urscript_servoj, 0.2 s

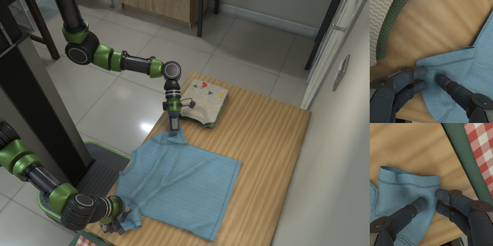R joints 11 -4 92 40 -78 101, 457 -220 799, 0 1 -100, -45 -89 -1, 12, tips 0 -15 146, 12 14 146, -12 13 146. L joints 17 -8 91 58 -76 92, 455 199 801, 14 -25 -96, 48 -83 29, 12, tips 0 15 146, 12 -14 146, -12 -13 147. Torso joints 706. Base. Camera 806 -412 1805, -26 53 -81, 90 44 -1
servoj([0.1844, -0.0779, 1.6130, 0.6923, -1.3632, 1.7614]) # right
rq_move(231) # right
set_thumb([0.000, -0.015, 0.146]) # right
set_index([0.012, 0.014, 0.146]) # right
set_middle([-0.012, 0.013, 0.146]) # right
servoj([0.2944, -0.1347, 1.5891, 1.0041, -1.3188, 1.5987]) # left
rq_move(231) # left
set_thumb([0.000, 0.015, 0.146]) # left
set_index([0.012, -0.014, 0.146]) # left
set_middle([-0.012, -0.013, 0.147]) # left
set_torso([0.706])
set_base([0.000, 0.000, 0.0000])

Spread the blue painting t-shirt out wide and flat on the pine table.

servoj([0.1958, -0.0892, 1.6185, 0.6793, -1.3423, 1.7867]) # right
rq_move(232) # right
set_thumb([0.000, -0.014, 0.146]) # right
set_middle([-0.012, 0.014, 0.146]) # right
servoj([0.3003, -0.1551, 1.6049, 1.0035, -1.2781, 1.6212]) # left
rq_move(226) # left
set_thumb([0.000, 0.016, 0.146]) # left
set_index([0.012, -0.016, 0.147]) # left
set_middle([-0.012, -0.015, 0.148]) # left
